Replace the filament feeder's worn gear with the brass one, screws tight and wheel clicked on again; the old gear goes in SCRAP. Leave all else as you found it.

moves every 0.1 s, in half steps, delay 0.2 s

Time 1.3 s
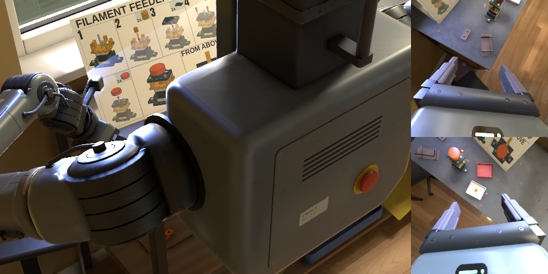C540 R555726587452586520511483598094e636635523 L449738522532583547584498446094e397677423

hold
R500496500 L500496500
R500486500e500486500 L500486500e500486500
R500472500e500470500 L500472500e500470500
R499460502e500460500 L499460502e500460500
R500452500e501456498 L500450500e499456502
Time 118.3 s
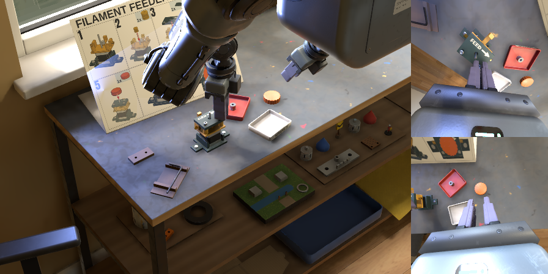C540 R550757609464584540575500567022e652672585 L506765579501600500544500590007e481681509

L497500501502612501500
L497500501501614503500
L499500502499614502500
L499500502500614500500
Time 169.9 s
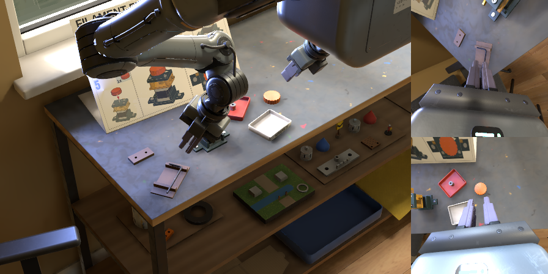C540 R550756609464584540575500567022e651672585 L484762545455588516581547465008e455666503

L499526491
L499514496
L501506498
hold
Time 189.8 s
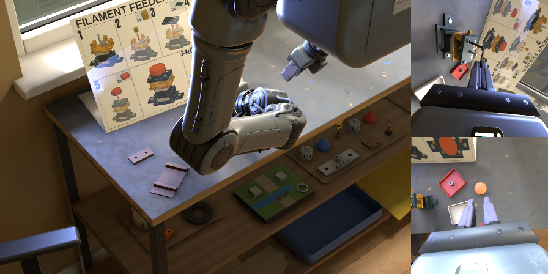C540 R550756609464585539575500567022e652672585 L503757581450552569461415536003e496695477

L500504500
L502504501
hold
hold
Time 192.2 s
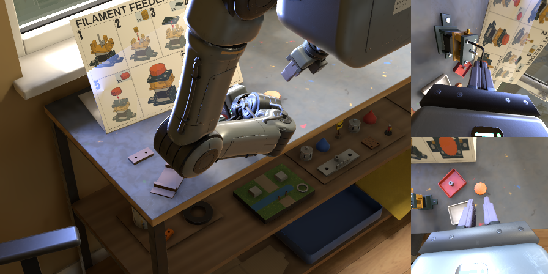C540 R550756609464585540575500567022e652672585 L504757580456551574466415540003e491694474

L509504486499546497500
L511504480500560500500
L510504476499564497500e386448468
L508504475499566497500e392440483
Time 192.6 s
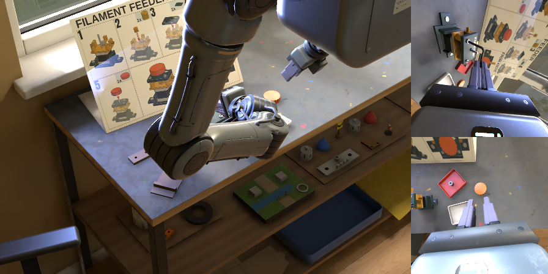C540 R550756609464585540575500567022e652672585 L505757579468551580473414544003e482692470

L506504475499566497500
L505504472497564497500
L502504475496554499500
L500504481498538499500
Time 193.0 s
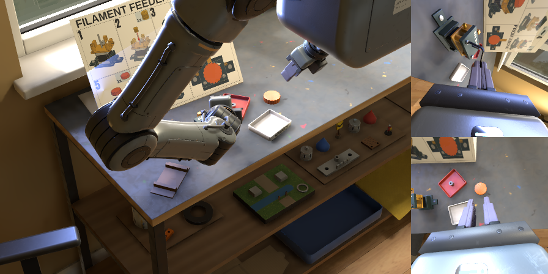C540 R550756609464585540575500567022e652672585 L507757574510551586497414551003e460680466

L499504489498520499500
hold
hold
L502504501498492499500
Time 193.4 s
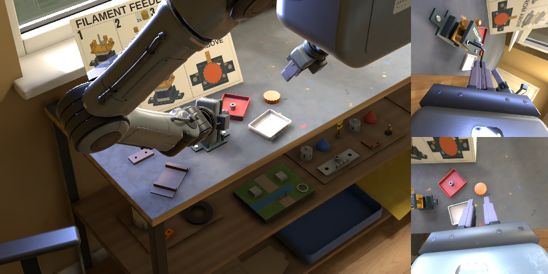C540 R550756609464585540575500567022e652672585 L507757571534551579512414550003e452673467

L501504503498484499500
L501504504501480498500
L501502504501480498500
L501494503498486499500
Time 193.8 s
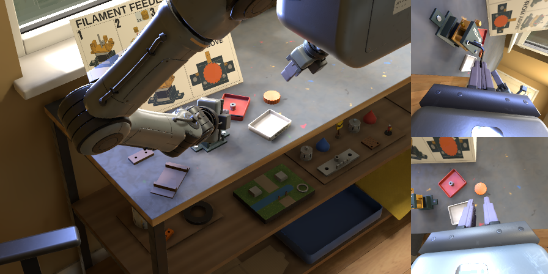C540 R550756609464585540575500567022e652672585 L507757571530551581509414551003e453674466

L501484503498490499500
L497484514500474500500
L497492522500450500500
L497498527500432500500e590562515
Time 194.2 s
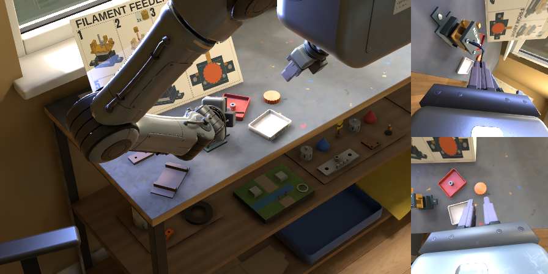C540 R550757609464585539575500567022e652672585 L507756572520551583503415552003e455676464

L491500528502422501500e618570533
L485500527502420501500e637564545
L485502518500428500500e636548554
L491504509498450499500e599528546
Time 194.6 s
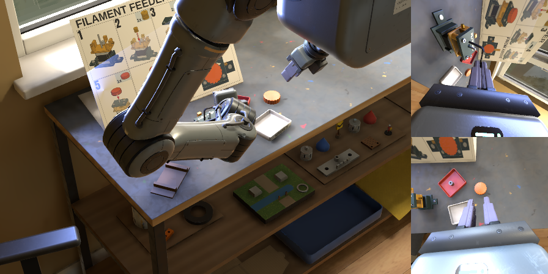C540 R550757609464585539575500567022e652672585 L505755578481551584479414547003e473688467

L494508504497472501500
L496506501499486502500
L499502502
L499500502500498500500
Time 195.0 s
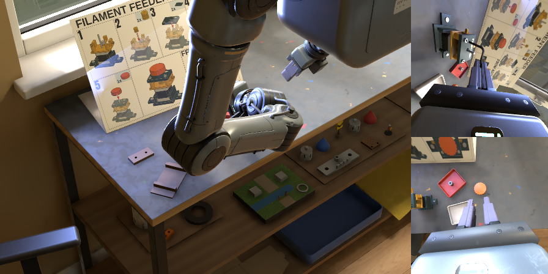C540 R550757609464585540575500567022e652672585 L503756580451551571463415536003e494695476

hold
hold
hold
L500504500502500501500
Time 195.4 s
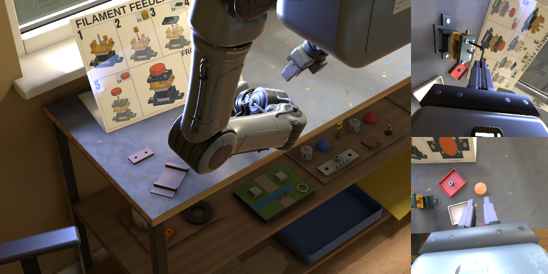C540 R550756609464585540575500567022e652672585 L503756581449551569462415535003e495695477

L500506500503500503500
L503504499
L502504501
L500504500
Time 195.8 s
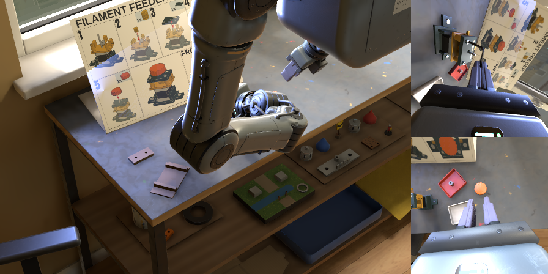C540 R550757609464585540575500567022e652672585 L503757581448550570463414534003e496695477

L500504500
hold
hold
L504504495501516498500
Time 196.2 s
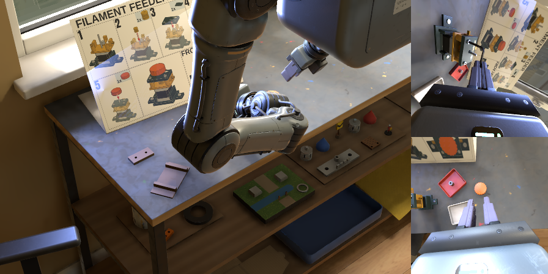C540 R550756609464585540575500567022e652672585 L503757581448549570464413534003e497695478

L509504492501532498500
L509504491501536498500
L507504492500528500500
L501504498500504500500
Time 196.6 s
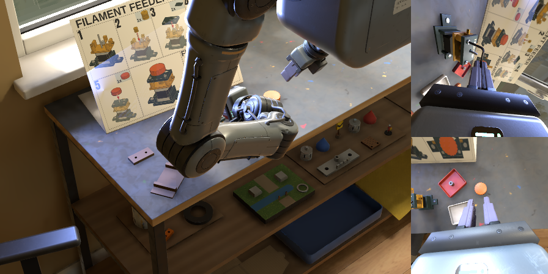C540 R549757609464585539575500567022e652672585 L504757580459549577469413539003e491694474

L494504506499478497500
L493504508499472497500
L494504504501482498500
L501504498501504498500
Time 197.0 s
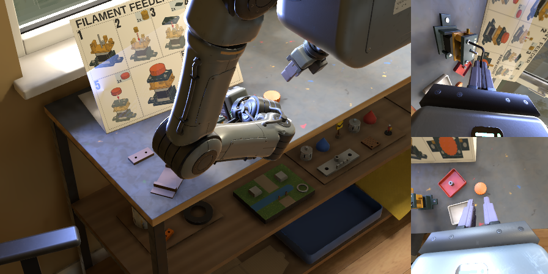C540 R550757609464585540575500567022e652672585 L504757580457549576468413539003e489694473

L506504494501526498500e446488480
L511502487501546498500e408474467
L513504481501558498500
L511504478501564498500
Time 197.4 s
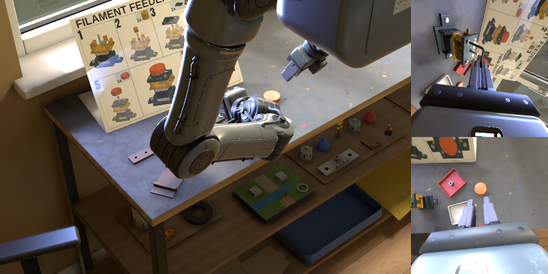C540 R550757609464585539575500567022e652672585 L504757579464549579472413541003e488694473

L510504476498566499500
L506504475497566501500
L504504474497564501500
L501504477498552499500
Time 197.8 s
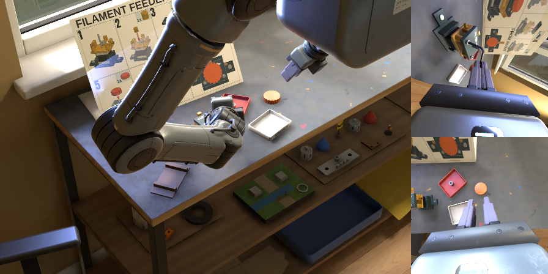C540 R550757609464585540575500567022e652672585 L507757575505549587494413549003e465683466

L499500485498536499500
L499500491500520500500
hold
hold
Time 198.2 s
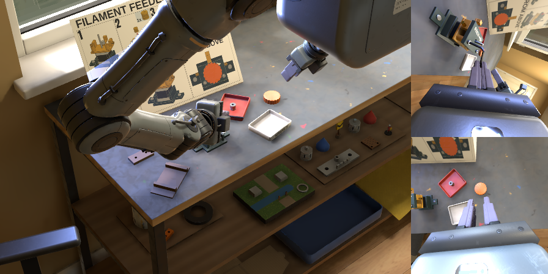C540 R550756609464585540575500567022e652672585 L507758571535549580510413549003e452674467

hold
hold
L500500500
L501500498499508502500
L498500493499522502500
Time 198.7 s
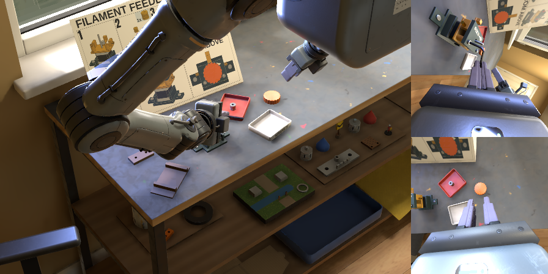C540 R550756609464585540575500567022e652672585 L507758570535549580511413548003e452673467

L496500486500542500500e470468532
L494500481500558500500e464458551
L491500478499566502500e470458566
L488502479501570503500e481462582
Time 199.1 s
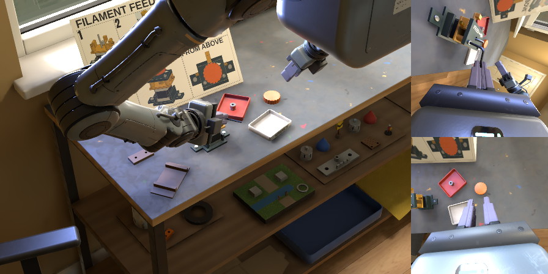C540 R550756609464585540575500567022e652672585 L506758568552549570521413545003e448669470

L487502483501562503500e492466586
L489500488501548503500
L492500493501532503500
L495500496501516503500
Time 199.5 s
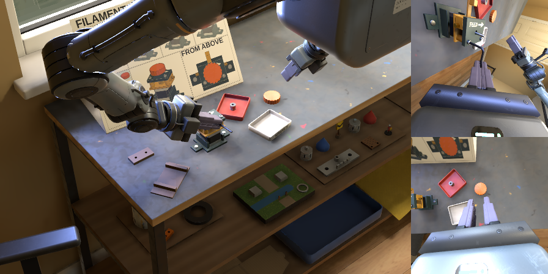C540 R550756609464585540575500567022e652672585 L503758564578549539539413531003e444661486

hold
hold
L495500496502518501500
L490502492502534501500
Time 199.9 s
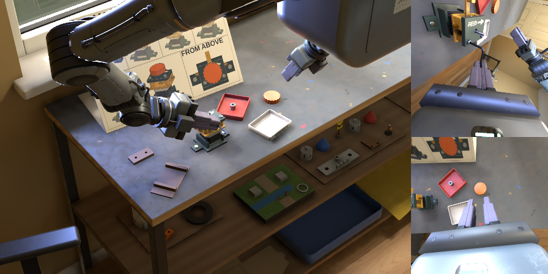C540 R550756609464585540575500567022e652672585 L502758563581549532542413528003e444659492

L484502491502554501500
L480502489501564503500
L481502494501556503500
L484502497503542503500
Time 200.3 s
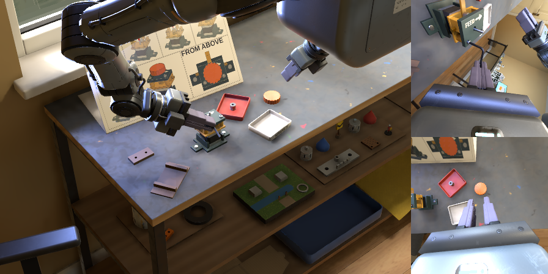C540 R550756609464585540575500567022e651672585 L500758562587548508547413515003e448657504

L490500499503524503500
hold
hold
hold
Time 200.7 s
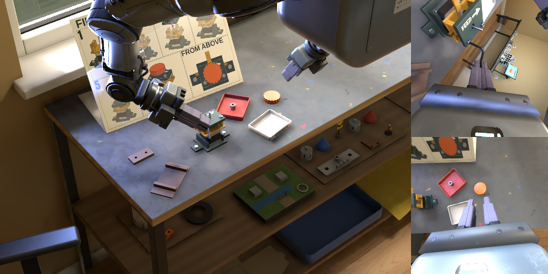C540 R550756609464585540575500567022e651672585 L497758561586549487550413504003e459656520

hold
L502500501503496503500
L506498502503488505500
L508498503501482503500
L508496503502480501500
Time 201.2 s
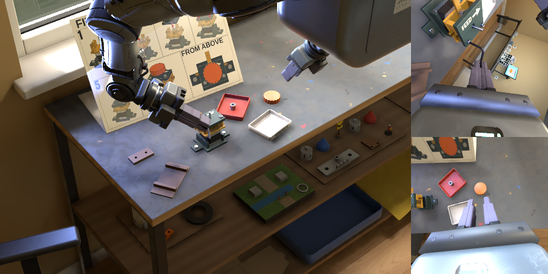C540 R550756609464585540575500567022e651672585 L498758561586550488551414505003e458655519

L505488504
L503482503501492498500
L509486503499476497500
L516494503500454500500
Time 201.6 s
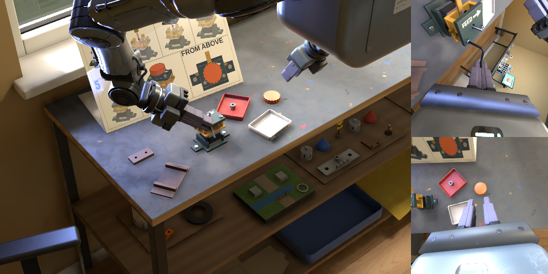C540 R550757609464585539575500567022e652672585 L499757561586552499551415510003e451654513

L523498508500436500500
L524498516501424498500
L520500523501420498500
L515500524502420501500e509542396
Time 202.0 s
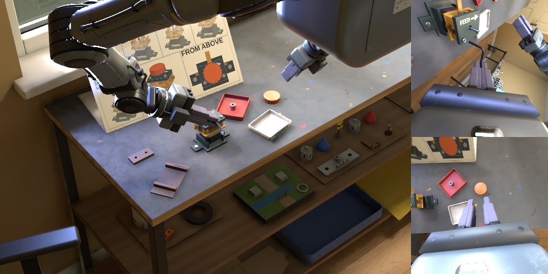C540 R550757609464585539575501567022e652672585 L502755563582551525546415526003e443656496

L511500525502424501500e522542421
L508500522501434498500e532542443
L506504515501454498500e528534467
L502508507500476500500
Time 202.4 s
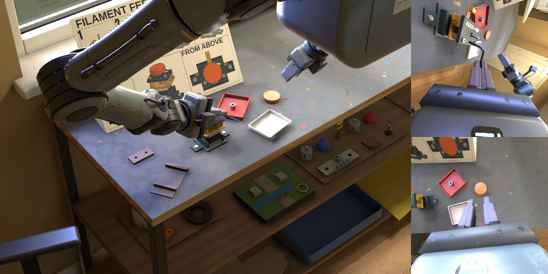C540 R550757609464585539575500567022e652672585 L506755568555551566524414546003e444665473

L501508503500490500500
L502504501500496500500
L502502501500498500500
hold
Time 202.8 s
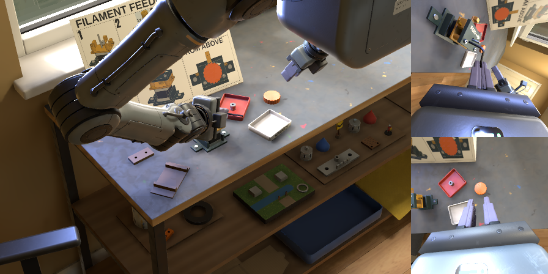C540 R550756609464585539575500567022e652672585 L506756570539551577513414550003e449670469

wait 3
L501502498
hold
L501500498
hold
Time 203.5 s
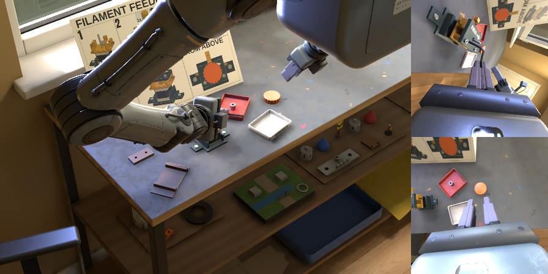C540 R550757609464585540575500567022e652672585 L507756570538551577512414550003e449671469

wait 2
L500502500501502498500
L500504500499504496500
L500504500
L500504500
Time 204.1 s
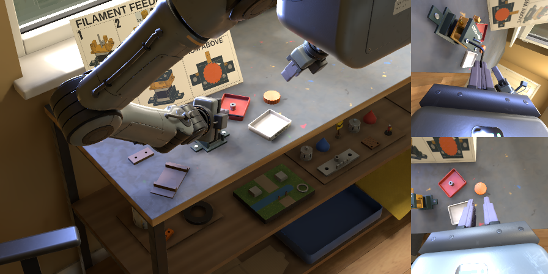C540 R550757609464585540575500567022e652672585 L507756570539550577512414550003e449671469

L500504500
L500504500
L500504500
hold
